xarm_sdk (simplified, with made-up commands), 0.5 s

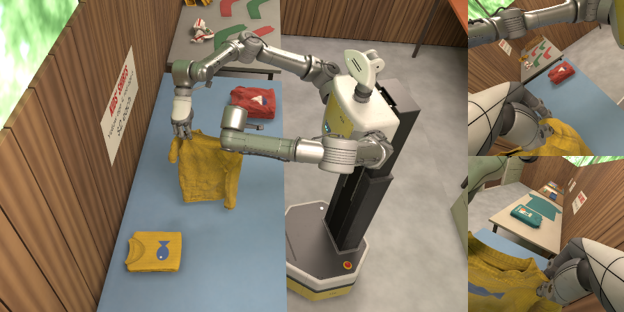R 742 17 483, -8 4 -100, 42 91 1, 0, tips 18 45 135, 27 55 136, 7 55 136, -12 51 131. L 573 69 481, -1 0 -100, 20 98 0, 0, tips 19 -52 131, 26 -65 137, 5 -58 136, -11 -53 132. Base. Camera 877 1109 1590, -19 -64 -74, -97 23 4
right.set_servo_cartesian([741.8, 17.1, 483.4, 179.7, -5.0, 155.3])
right.set_gripper_position(0)
right.move_thumb(17.6, 45.3, 134.5)
right.move_index(27.1, 55.2, 136.1)
right.move_middle(6.7, 55.1, 136.4)
right.move_ring(-11.5, 51.2, 131.1)
left.set_servo_cartesian([572.9, 69.3, 480.9, -179.8, -0.4, 168.2])
left.set_gripper_position(0)
left.move_thumb(19.2, -52.4, 130.7)
left.move_index(26.4, -64.6, 136.9)
left.move_middle(4.6, -58.4, 135.5)
left.move_ring(-11.4, -53.1, 131.7)
base.move(0.0, 0.0, 0.0)

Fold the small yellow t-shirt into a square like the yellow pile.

right.set_servo_cartesian([742.7, 16.4, 483.4, 179.6, -5.0, 155.2])
right.move_thumb(24.9, 91.5, 106.0)
right.move_index(17.2, 25.6, 119.9)
right.move_middle(5.0, 38.6, 127.0)
right.move_ring(-11.5, 51.7, 130.8)
left.set_servo_cartesian([572.3, 69.0, 480.2, -179.8, -0.4, 168.2])
left.move_thumb(22.9, -85.1, 109.0)
left.move_index(20.4, -34.0, 122.1)
left.move_middle(5.1, -44.6, 128.2)
left.move_ring(-11.4, -52.8, 131.7)
base.move(0.0, 0.2, 0.0)
